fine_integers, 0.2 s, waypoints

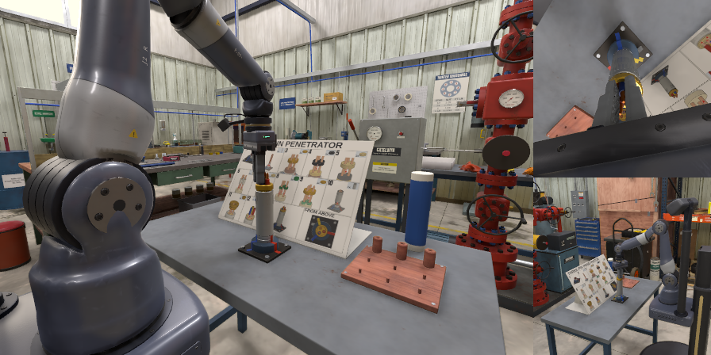R 437 47 203, 1 0 -100, 49 87 0, 10. Base. Camera -39 -364 319, 76 62 -18, 63 -78 -1
43680,4726,20272,7967,30320,53,1029,0,0,0

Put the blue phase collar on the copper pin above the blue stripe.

43708,4770,20047,7963,30323,47,2529,-11,-1,-4
